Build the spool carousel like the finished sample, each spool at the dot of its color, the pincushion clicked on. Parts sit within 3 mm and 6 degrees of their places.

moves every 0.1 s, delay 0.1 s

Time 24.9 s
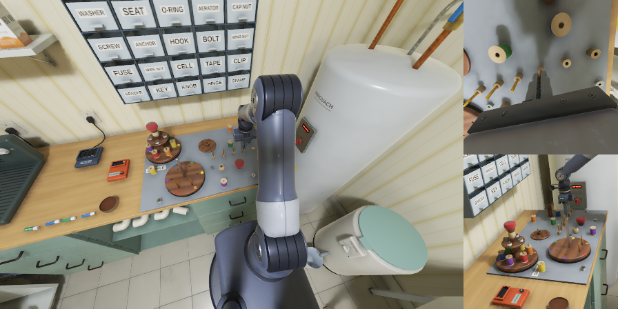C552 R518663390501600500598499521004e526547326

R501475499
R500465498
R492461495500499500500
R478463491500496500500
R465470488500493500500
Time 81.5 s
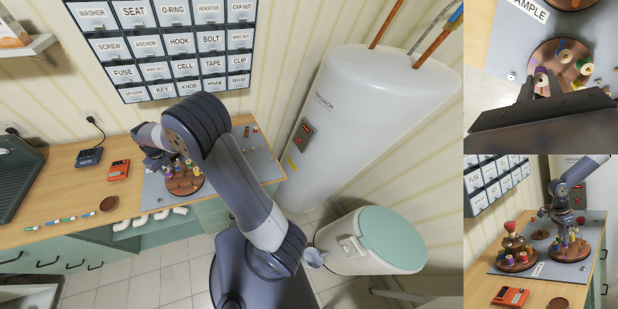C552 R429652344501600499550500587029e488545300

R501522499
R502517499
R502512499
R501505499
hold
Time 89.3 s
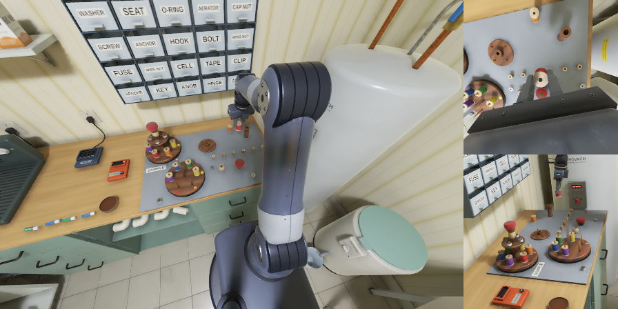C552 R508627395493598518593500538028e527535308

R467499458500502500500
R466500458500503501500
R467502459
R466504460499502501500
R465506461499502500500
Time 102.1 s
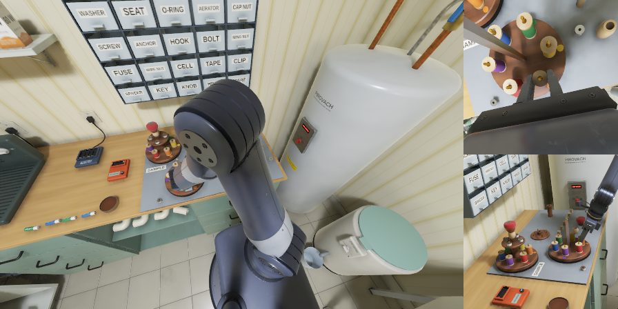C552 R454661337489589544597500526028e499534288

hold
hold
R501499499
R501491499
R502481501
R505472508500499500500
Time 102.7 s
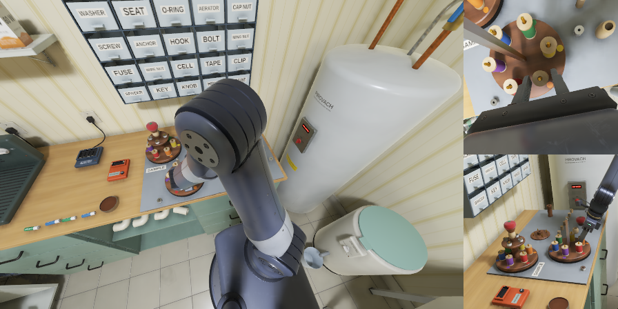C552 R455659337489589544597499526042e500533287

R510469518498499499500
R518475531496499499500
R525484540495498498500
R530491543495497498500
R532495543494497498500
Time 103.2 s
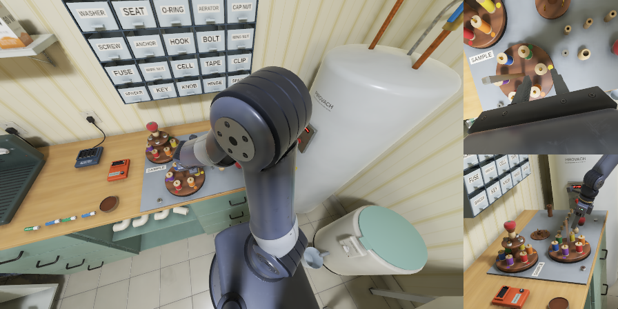C552 R461646350489591539596499528042e511530287

R533497542494497497500
R534499541494496497500
R536500541494496498500
R536501540494497498500
R536502539494497497500
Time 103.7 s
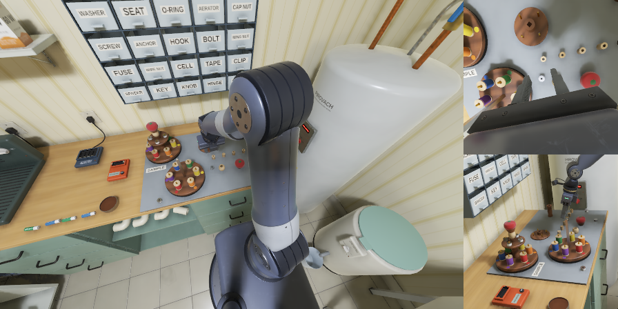C552 R479645373491596527594500534042e516533299

R537503538493496496500
R538503538493496497500
R538503539494497497500
R538504539494497497500
R538505538494497497500
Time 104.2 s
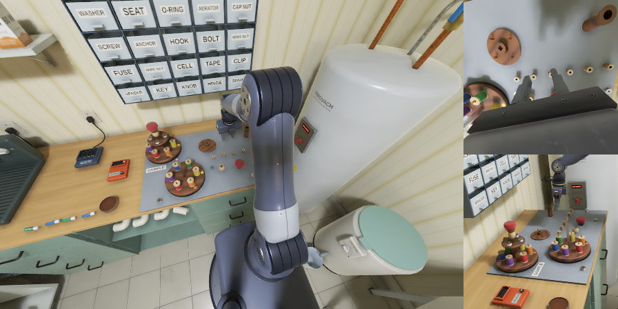C552 R498646395494599513592500539042e520541317

R538506538495497497500
R537506538495498497500
R534506536496498497500
R531507533497498497500
R523507524497499498500
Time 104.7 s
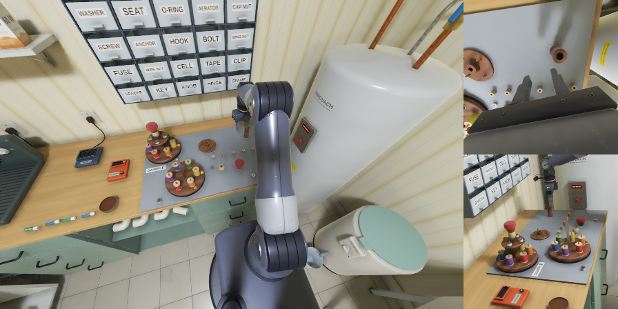C552 R517650416499600502590500544042e527557335

R514507515
R507504507500499500500
hold
hold
hold
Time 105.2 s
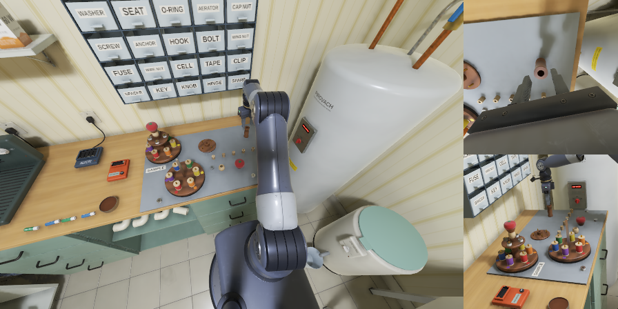C552 R524652423501600499589500546042e529566342

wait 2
R502507499
R502514499500501500500
R501514499
R501509499
R501505499
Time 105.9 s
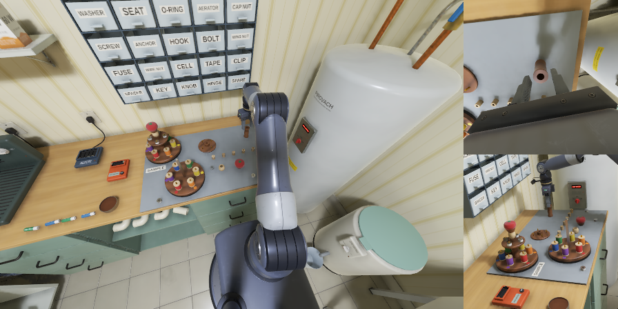C552 R524657424501600499589499545042e529567343

hold
hold
hold
R501499498500500500460
R501499498500500500460
R501500499500500500460
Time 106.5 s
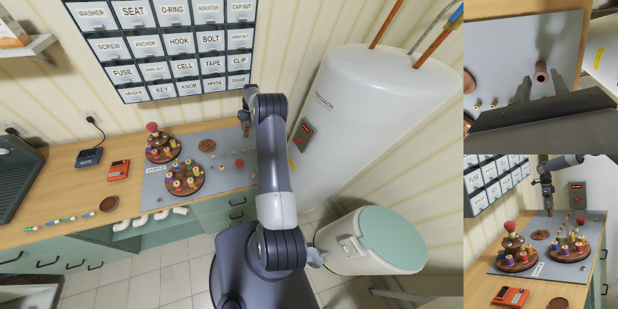C552 R524658423501600499589499545040e529568343

hold
R502500499
hold
R500496497500499500500
R496490493500498500500
R489484485500495500500
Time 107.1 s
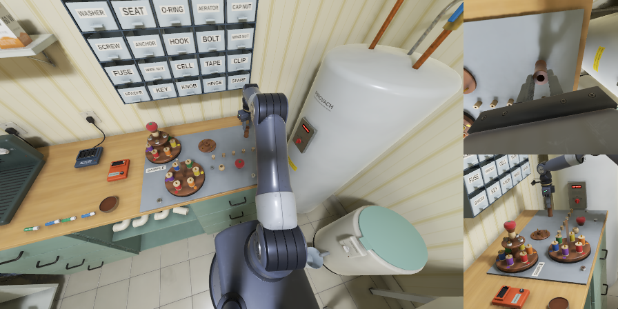C552 R524657423501600499589499546029e529567343

R481481475500492500500
R474479468500490500500
R469478464500488500500
R467478463500487500500
R466478463499486500500
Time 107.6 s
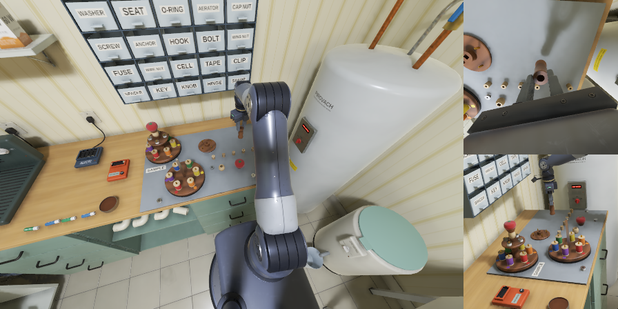C552 R512647411501600500581499559029e524554332

R466478464499485501500
R465478464499484501500
R465478465500484500500
R465479466500484500500
R464479465499484501500
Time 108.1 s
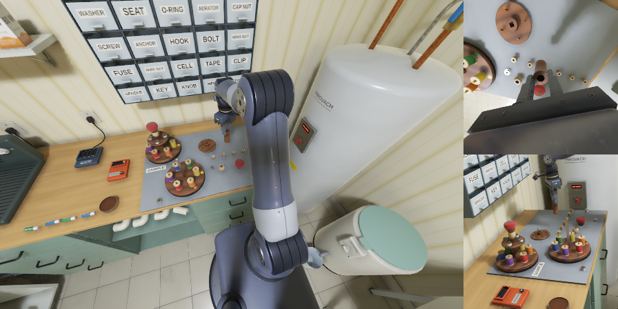C552 R493635392502600500561499579029e517541316

R465479465499484501500
R465479466500484500500
R464479466500484500500
R464480465499485500500
R465480466499485501500
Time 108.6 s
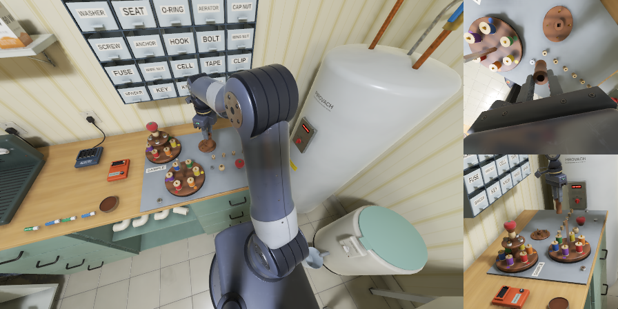C552 R473624373502600500534499594029e513535302

R464480466500486501500
R464481465500486501500
R465483465499487500500
R467486468499489500500
R473492474500492501500
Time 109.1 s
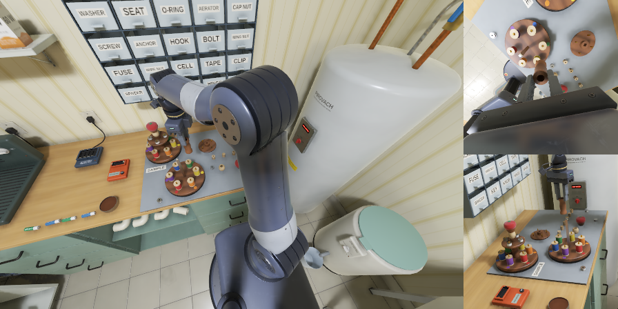C552 R453613355501600500509500600029e509532293

R482499481500495501500
R491502488
R497502495500499500500
hold
hold
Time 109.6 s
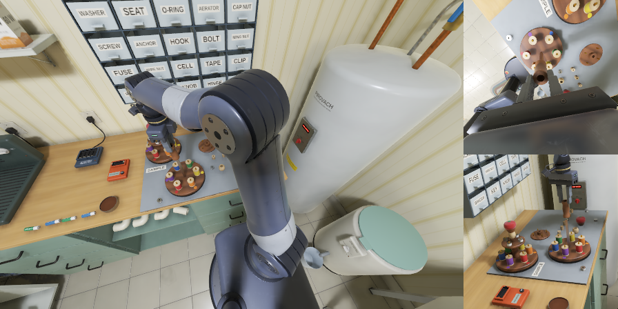C552 R443612347501600500500500600029e506532290

hold
R502501501
R503502502499500501500
R503503501
R502504499
R501507499
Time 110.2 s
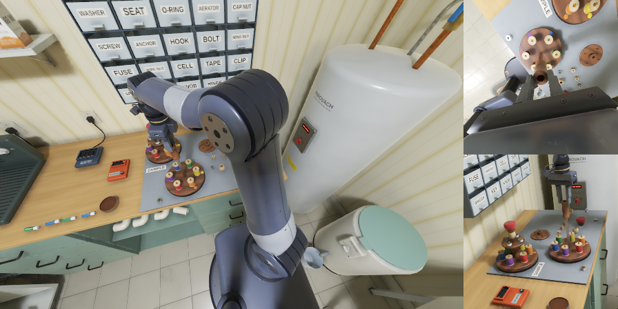C552 R444613348500600499500501600029e506532291

R501509499
R502513499
R502518499
R502526499
R502533499
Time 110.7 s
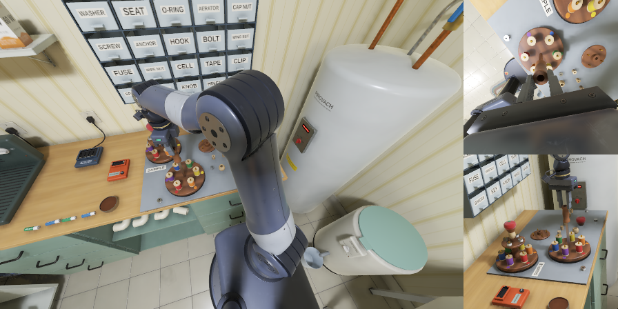C552 R444619348501600499500501600029e505533292

R501536499
R501537499
R501536499
R502536499
R502530499
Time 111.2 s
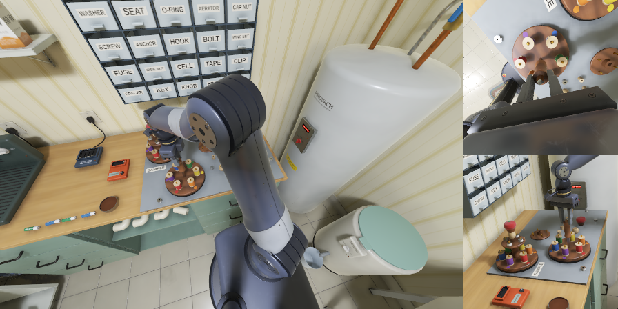C552 R444639348501600499500501600029e500537297

R502524499
R501517499
R501511499
R502505499
hold
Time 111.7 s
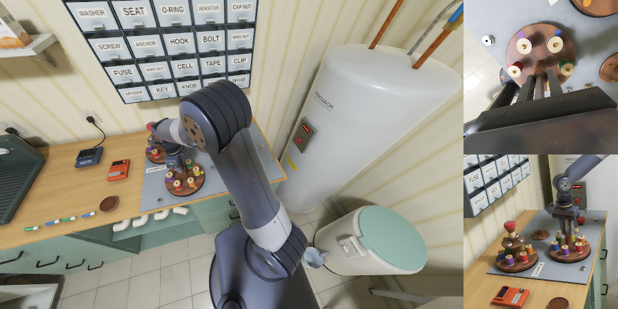C552 R444650347500600499500501600029e496540301

hold
hold
R501500499500500500513
hold
hold
hold
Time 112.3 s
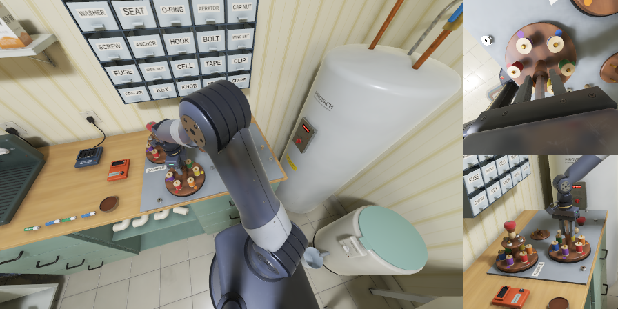C552 R444651347500600499500501600041e496540301

R503496499
R505488500
R514485504
R528490510500499500500
R535496521
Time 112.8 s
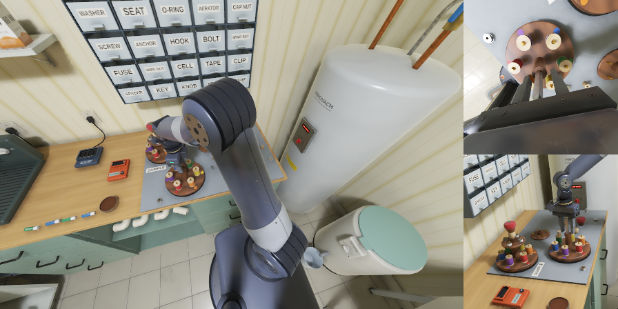C552 R446647348500600499500501600042e498539300

R532501533500498500500
R523504543501497500500
R514507548501497499500
R507510548500497499500
R503512549500497500500
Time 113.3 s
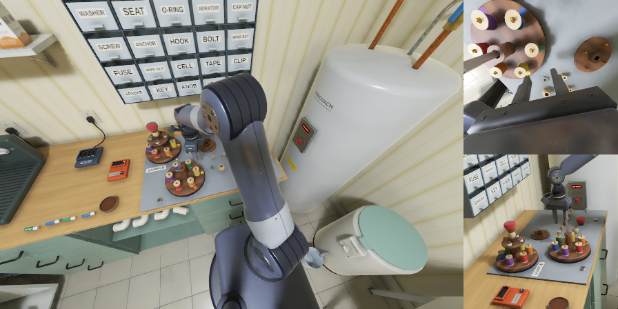C552 R460648367501600499495501600042e502541309

R503514548501497500500
R505517546501497500500
R508519544501497500500
R511520539
R511519530501498500500
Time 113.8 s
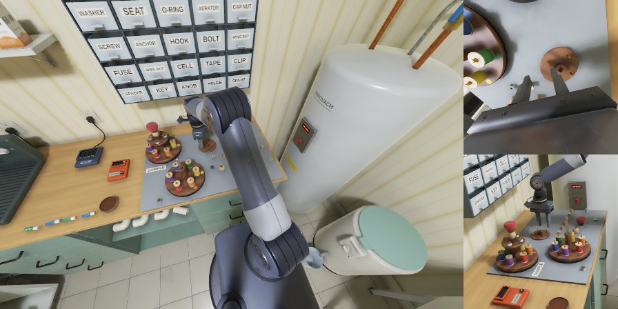C552 R462657393501600499490501599042e499557327

R510516519
R507510508
R504504502
hold
hold
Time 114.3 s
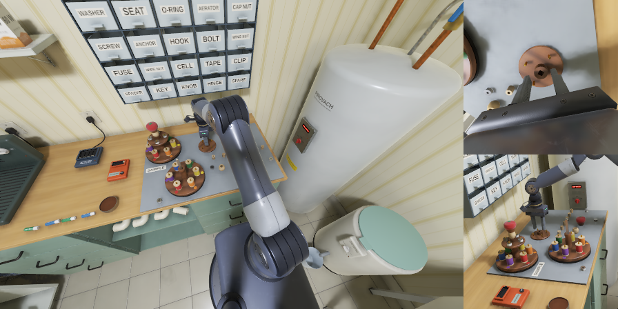C552 R466664403501600499488501599042e500565334

hold
R501508499
R501516499500500501500
R501517499
R501512499
R501506499
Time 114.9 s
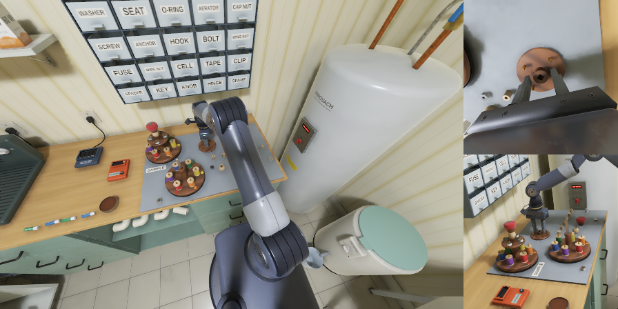C552 R465668403501600499488501599042e499567335

hold
hold
R502500499500500500460
R501500499500500500460
R501500499500500500463
